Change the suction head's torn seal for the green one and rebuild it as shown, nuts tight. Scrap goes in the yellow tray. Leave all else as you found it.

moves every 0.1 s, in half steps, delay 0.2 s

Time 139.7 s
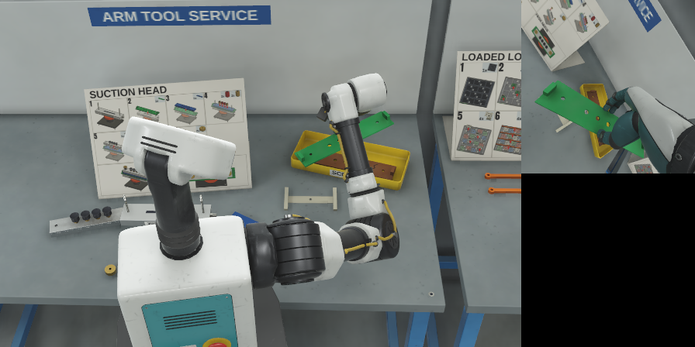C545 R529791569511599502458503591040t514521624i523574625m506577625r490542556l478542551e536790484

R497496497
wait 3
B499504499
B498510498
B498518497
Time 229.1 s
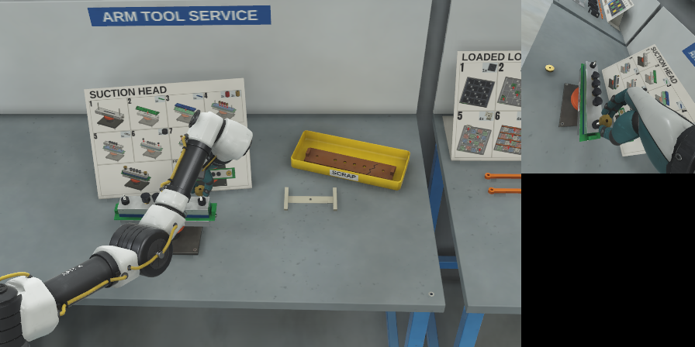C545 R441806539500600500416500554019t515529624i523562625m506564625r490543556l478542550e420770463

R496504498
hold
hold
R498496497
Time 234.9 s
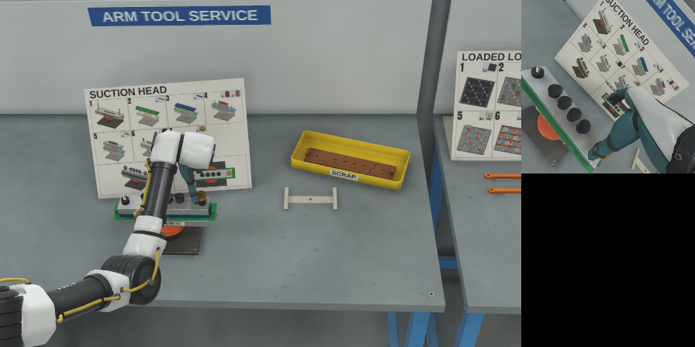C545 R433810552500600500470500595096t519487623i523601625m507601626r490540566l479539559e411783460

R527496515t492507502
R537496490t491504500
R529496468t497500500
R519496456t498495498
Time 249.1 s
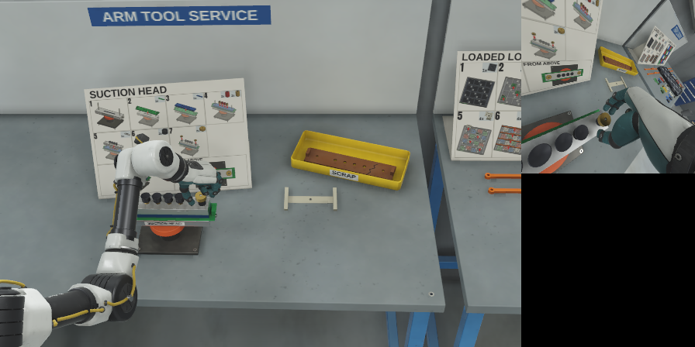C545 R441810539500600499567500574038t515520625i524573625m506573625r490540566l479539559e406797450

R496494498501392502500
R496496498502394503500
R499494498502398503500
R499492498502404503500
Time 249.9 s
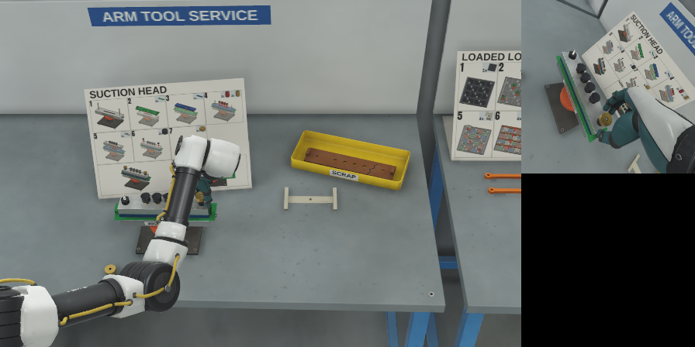C545 R441810539501600500433501574038t515520625i524573625m506573625r490540566l479539559e422777457

R497496495
hold
Rt500506500i500495500m500494500
Rt500512500i500489500m500488500
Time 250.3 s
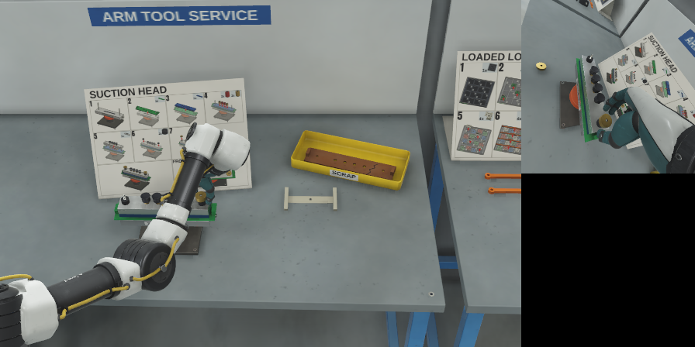C545 R441810539500600500423500564038t515520625i524573625m506573625r490540566l479539559e421775459

Rt500512500i500489500m500488500
Rt500503499i500497500m500498499
Rt501507497i499500499m500498497r500500499l500501499
Rt502519493i499495498m499492496r500500497l500500498
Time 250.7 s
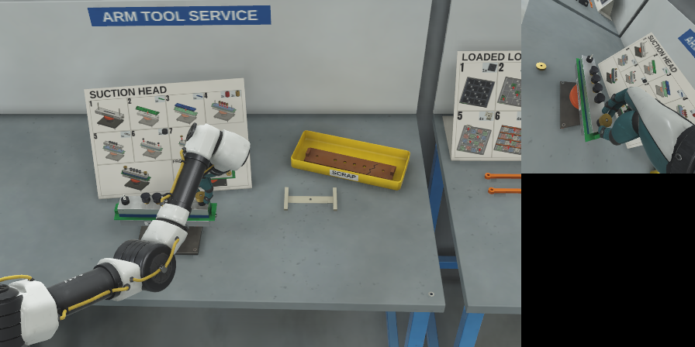C545 R441810539500600500423500564022t515528625i524564625m507565626r490540566l479539559e421775459

Rt503529488i498489496m499487494l501500497
Rt502519493i499492497m499490496r500500497l501501497
R496494498502504499500t502518494m500489496r500500497l501501497
R497494499500532500500i499492498r500500497
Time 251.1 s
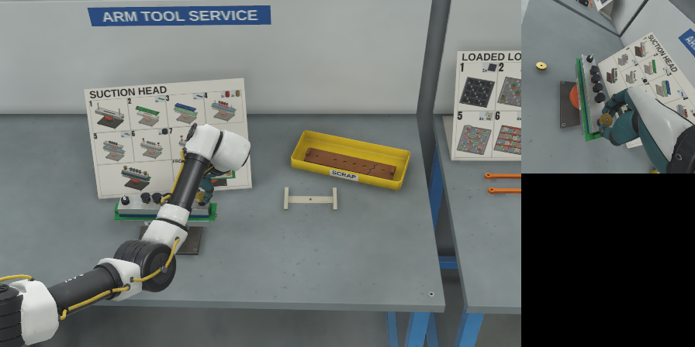C545 R441811539500600500423500564019t515531623i523564625m506566625r490540563l479539557e421775459

R499494498500564500500t501518494r500500497l500500498
R498494497500584500500m500490497r500500497l500500498
R498496497499592498500
R499496498499594498500t501520493i498491497m500488496r500501498l500501498
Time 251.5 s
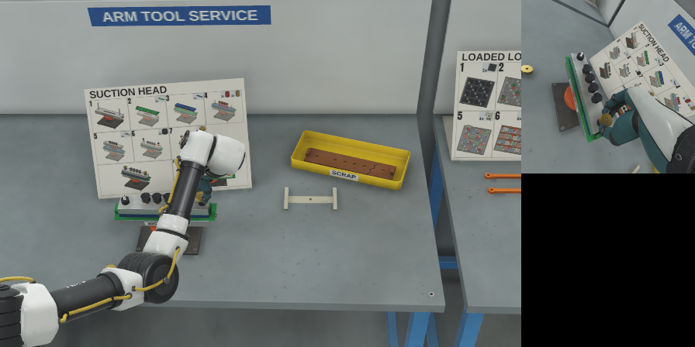C545 R441810539500600500446500584019t516531623i524564625m506566625r490540560l479540554e423785449

R499496498500594500500t502523492i498489497m499486495
R499496498502568499500t502519494i498491497m499488495r499501498l500501498
R501496497502530499500t502518495i499492498m499489496r499501498l500501499
Rt503519494
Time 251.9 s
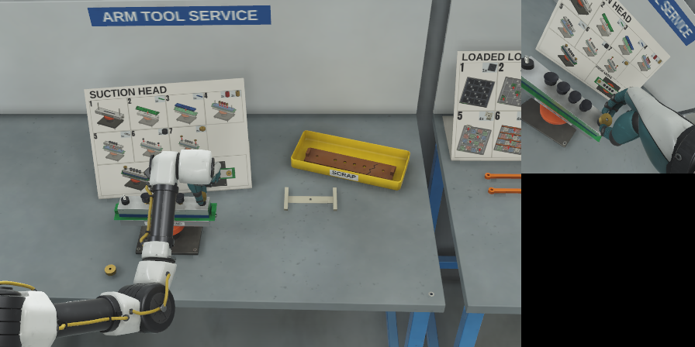C545 R440810539500600500510500599019t514531623i524564625m506566625r490541558l479541552e417794445

Rt503522492i498491497m500488495r500502499
R501496497497500499500t504526489i497488495m500486494
R499496498497532499500t503527489i497487495
R501496497497574499500
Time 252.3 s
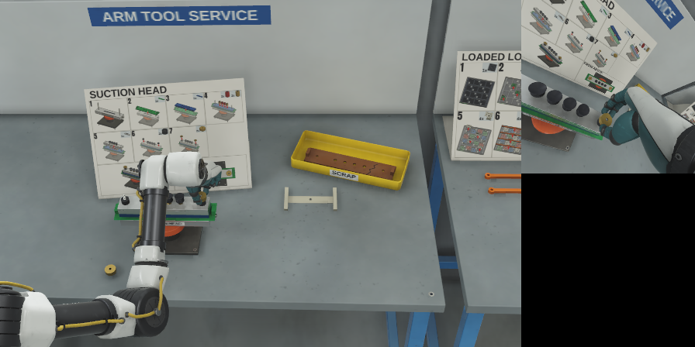C545 R441810539500600501517499599018t515531624i524564625m506565625r490542556l478542551e417794445

R501496497499602498500
R501496497499608498500t503523491i498489496m500488495
R501496497499578498500t504526490i497488496m500487495
R502496496498534497500t505526489m500486494
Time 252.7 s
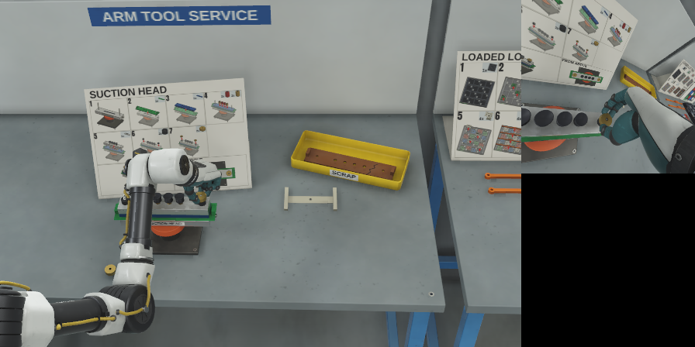C545 R440810539499600500566500575018t514531624i524564624m506565625r490543556l478542551e402797453

Rt507527489i497488496
hold
R501496494500502500500
R501496494500522500500
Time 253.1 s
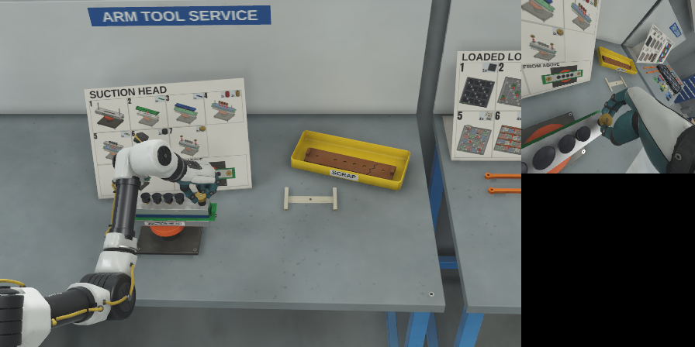C545 R440810539500600500582500557018t512531623i524564624m507565625r490543556l478542551e399796455

R501496494499552498500
R501496494499572498500
R499496498499576498500t508527489i497487495
R499496498499554498500
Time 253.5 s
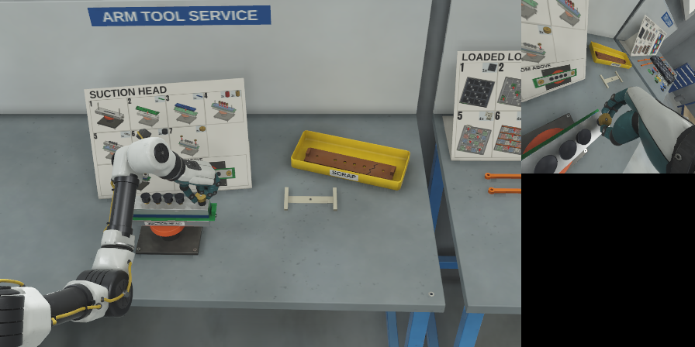C545 R441810539500600500594500535018t512531623i524564624m507564624r490543556l478542551e394793461

Rt511527489i497487496
R499494496500506500500
Rt513528489
R499496496t512525490i497489496m498489495
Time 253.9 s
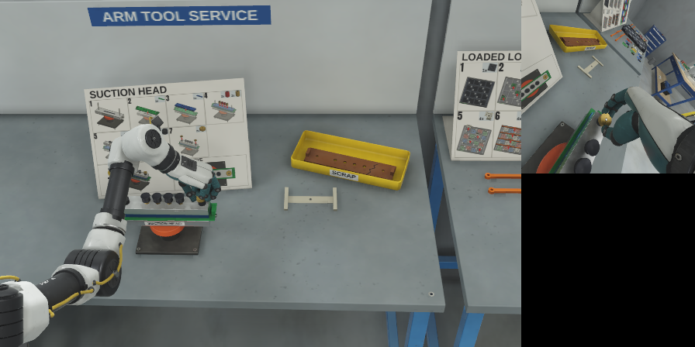C545 R441810539500600500600500505018t510531623i524563624m507564624r490543556l478542551e392789465

Rt506512497i499495498m499495498
R499498496t499500500i500501500m500501500
Rt499497500i500502500m501503500
Rt499496500i500504500m501505500
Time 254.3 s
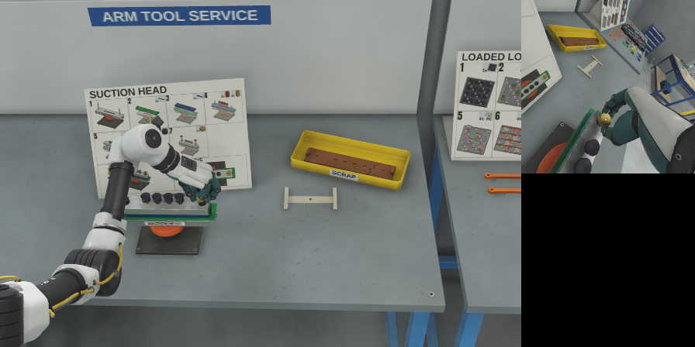C545 R441810539500600500600500504019t511531624i524564624m506564624r490543556l478542551e392789465

Rt502488500i500512500m500511500r500499502l500499502
R497494499t504488500i500512500r500498506l500499503
R496486501t504492501i500507501m499506501r500499505l501497504
R494474499r500499503l501499505
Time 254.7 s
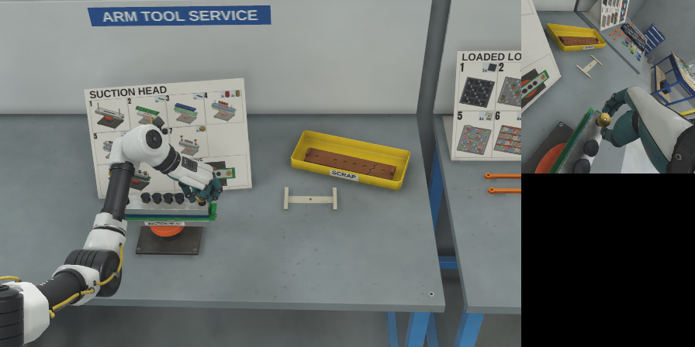C545 R441811539500600500600500504034t511523624i524572625m507572624r490542557l478541552e392789465

R488456493500492500500t502501501r500500502l500500503
R478438488500480500500t501501500r500500502l500500503
R456444477500464500500r500500502
R432466466500448500500r500500502l501499502
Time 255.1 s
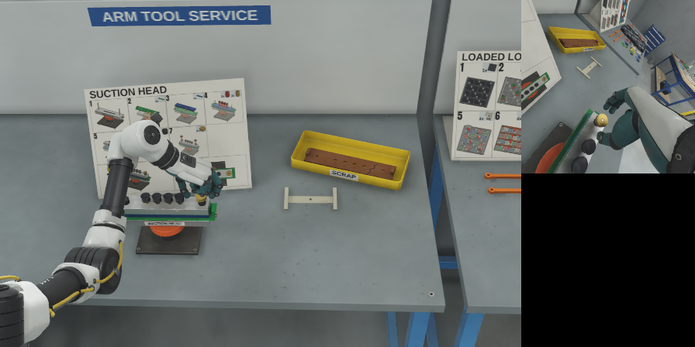C545 R440804538500600500600500508043t514518625i524576626m506576625r490541562l478540557e392788466

R418492461500438500500r500500502
R418510461498432501500r500500502
R425522464498428501500l500500501
R429528466501428502500r500499501
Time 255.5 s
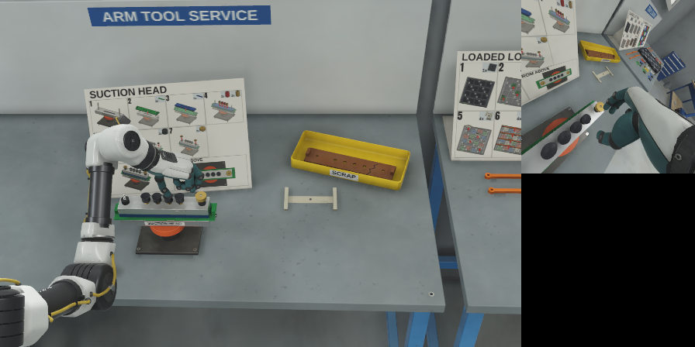C545 R426799531501600500589499545043t514518624i524576626m506576625r490541564l479539559e387799456

R433530468501430502500r500499501
R433532468499428503500
R434536470498426501500
R437538470500428500500
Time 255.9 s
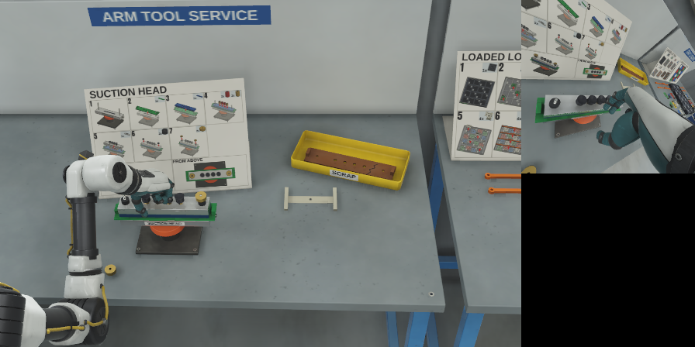C545 R411805524501600500554500584043t514518624i524576626m506576625r490540566l479539560e385809443

R439542471501428502500
R441546472499428503500
R441554472499428503500
R441560472499430503500
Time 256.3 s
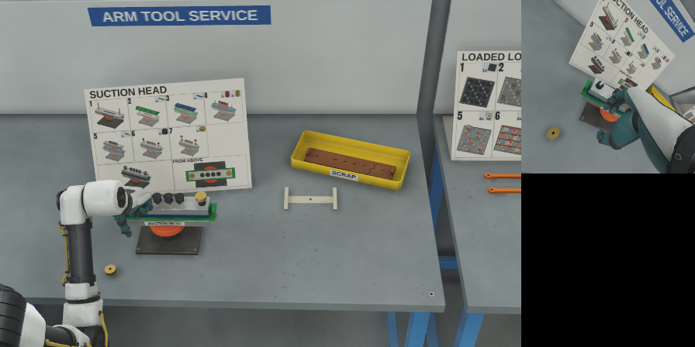C545 R398814518501600500503500600043t514518624i524576626m506576625r490540566l479539560e388814431

R445572472499432503500
R451582477499436503500
R466576485501452502500
R480562492501474502500
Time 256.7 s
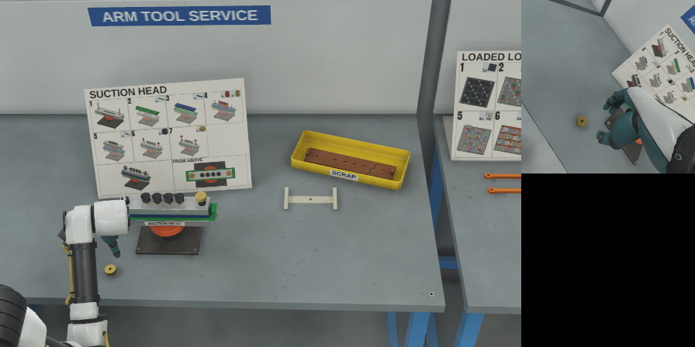C545 R387828512501600500454501589043t514518624i524576626m506576625r490540566l479539560e389816422

R491536497
R496514498
R499500498500500500500
R499498498
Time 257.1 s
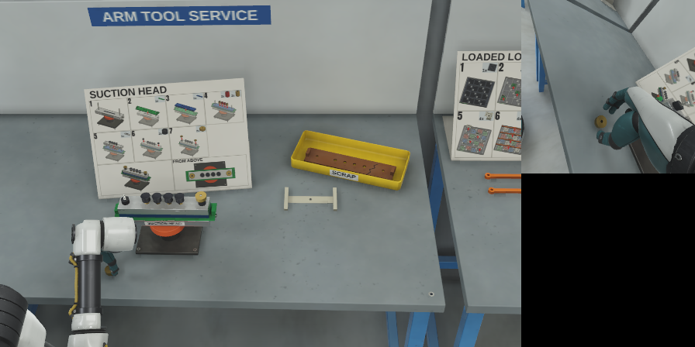C545 R383840511500600500439500579043t514518624i524576626m506576625r490540566l479539560e388817419

hold
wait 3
R498498501
hold
R498498501
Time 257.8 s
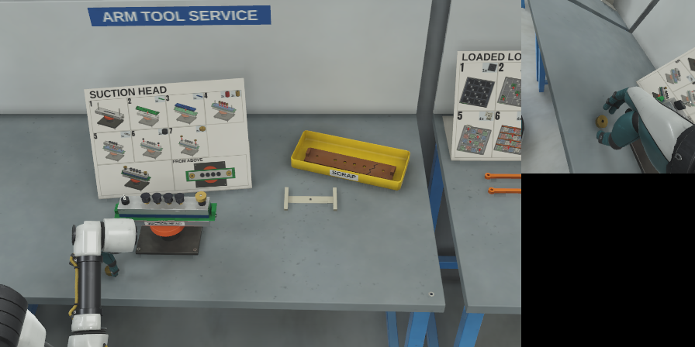C545 R383840511500600500439500579043t514518624i524576626m506576625r490540566l479539560e389817420

hold
hold
R497514499t501503500i500497500m500497500
R497528499t501505500i500494500m500495500
R497522499m500495500
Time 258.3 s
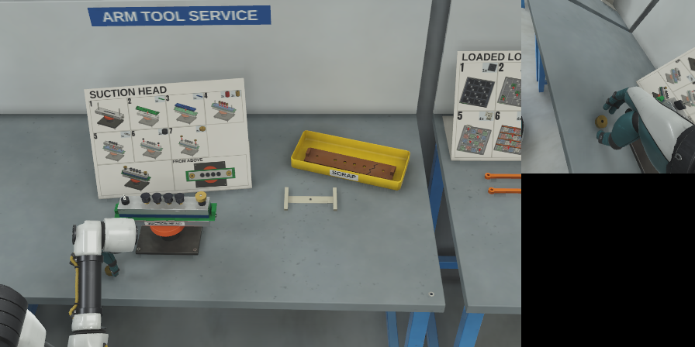C545 R383841511500600500439500579042t515518624i524575626m506575625r490540566l479539560e388817419

R497506499500500500500t500505500i500494500m500495500
Rt500504500i500494500m500495500
Rt500504500i500494500m500495500
Rt500504500i500494500m500495500
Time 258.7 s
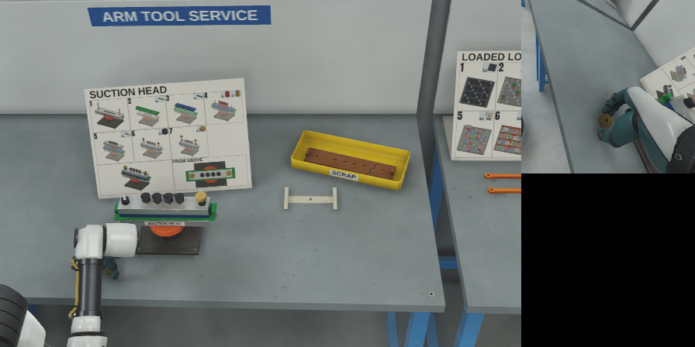C545 R383844511500600500439500579029t515524624i524568626m506569625r490540566l479539560e388818419

Rt500504500i500494500m500495500
Rt500505500i500494500m500494500
Rt500504499i499498499m500498499
Rt501510497i499496498m500497498r500501498l500501498
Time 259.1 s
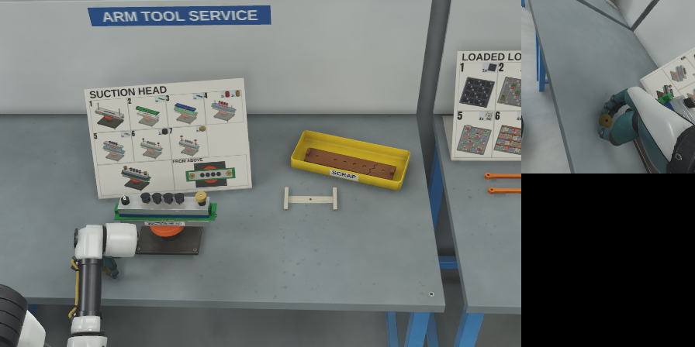C545 R383844511500600500439500579022t515526625i525562626m506564626r490540566l479539560e388818419

R499498498t501516495i498494497m499495496r500500497l501500497
Rm499494497
R499494498i499493498m499492497r500500497l501501497
R497484499r500500497l501500497
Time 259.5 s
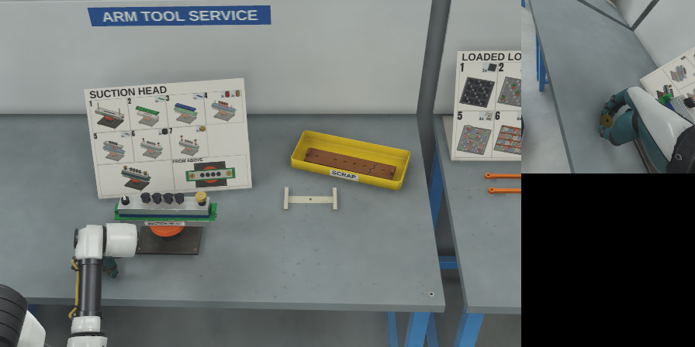C545 R383844511500600500439500579019t515529624i524562625m506564625r490540563l479539557e388818419

R498472501t501511498m500493498
R499452503500496500500t501509498i499495499m500494498r500500497l500500498
R502434506500490500500l500500498
R505418518500482500500i499496499r500501497l500500498
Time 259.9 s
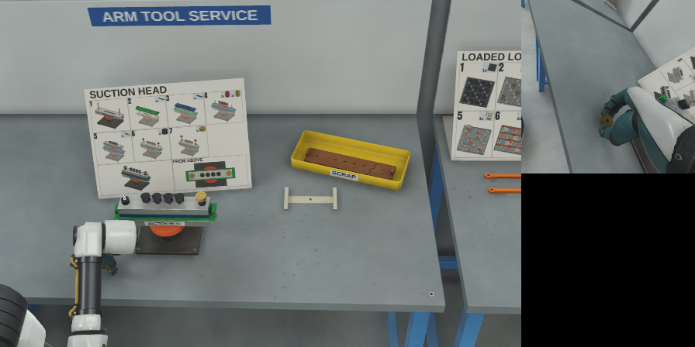C545 R383839511500600500438500579019t515528624i524561625m506564625r490540560l479539554e389817420

R510410532500474500500l500501498
R514412546500468500500
R516416557498466501500t500511497r499501499
R519424564498466501500i499495498r499501499l500501499
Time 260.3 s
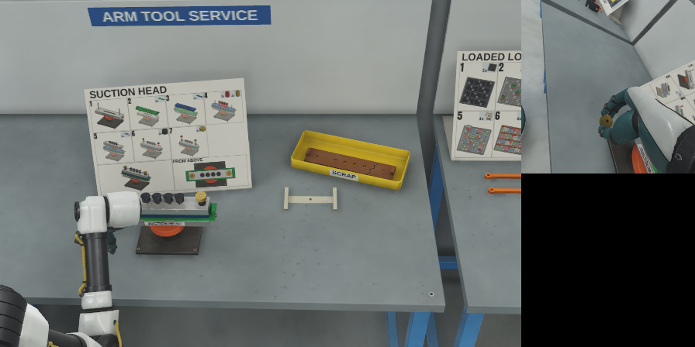C545 R385822518500600500425500567019t515528624i524561625m506564625r491541557l479540552e396810435

R522430569500468500500t501513496i499494498m500493498
R524438571502470499500t501514496r500501499l500501499
R521448568503476501500
R517466554501484502500i499494498m500492497r500501499
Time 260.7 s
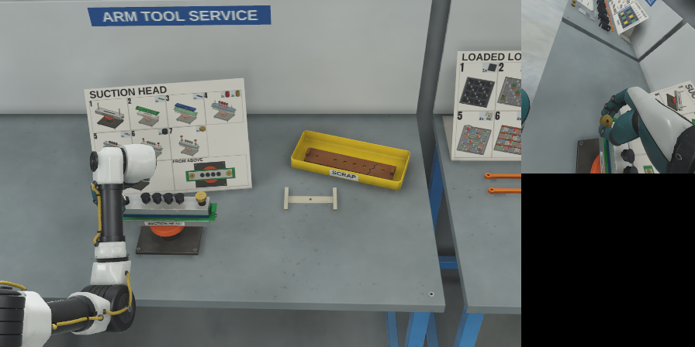C545 R390808533500600500412500547019t515529624i524561625m506564626r490542557l478541551e399796456

R512484535500492500500
R504496517
R499502503
R499504498
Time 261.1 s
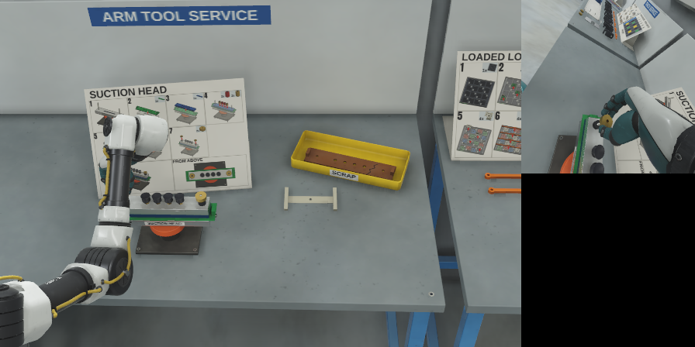C545 R393804542499600499408500540019t515529624i524561625m506564626r490543556l478542551e398786465

hold
hold
hold
hold
hold
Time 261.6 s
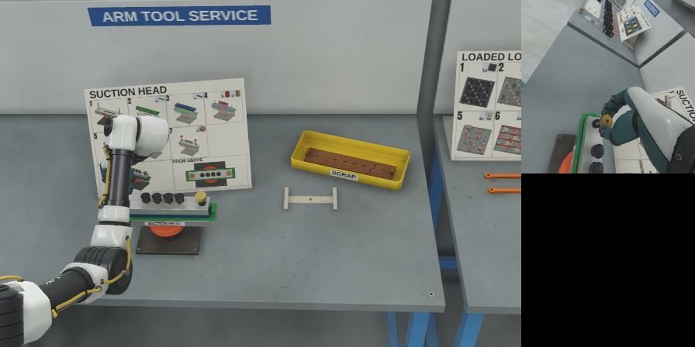C545 R393805542500600500408500540019t515529624i524561625m506564626r490543556l478542551e397787465

hold
R497494495
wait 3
R497500495
R496502493
R496504493
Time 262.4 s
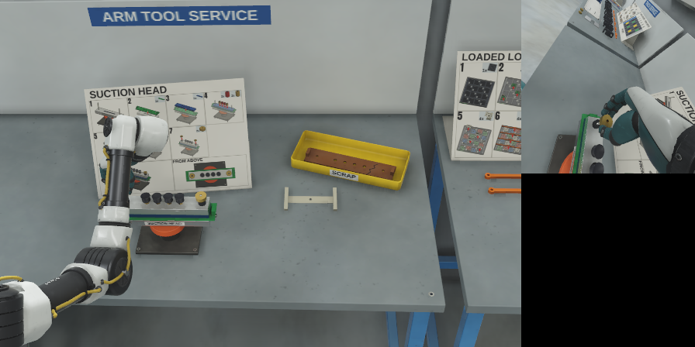C545 R393805541500600500408500540019t515529624i524561625m506564626r490543556l478542551e398787465

R498502497
R499502498
R499504498
R496506498
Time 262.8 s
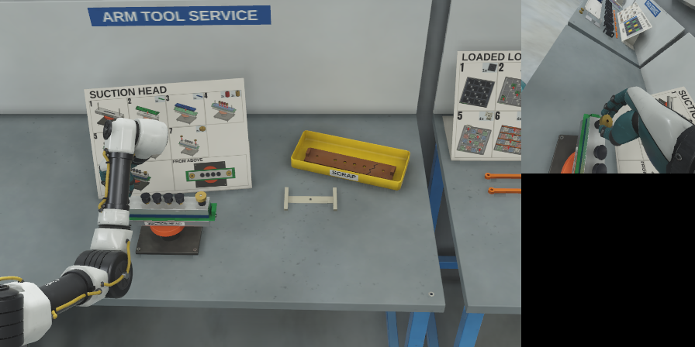C545 R393806541500600500408500540019t515529624i524561625m506564626r490543556l478542551e398788464

R496504498
R496504498
hold
hold
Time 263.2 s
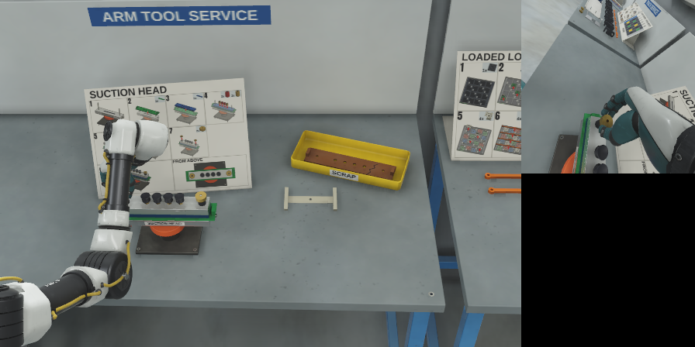C545 R393807541500600500408500540019t515529624i524561625m506564625r490543556l478542551e397788464

hold
R498498497
R499502496
R498504497
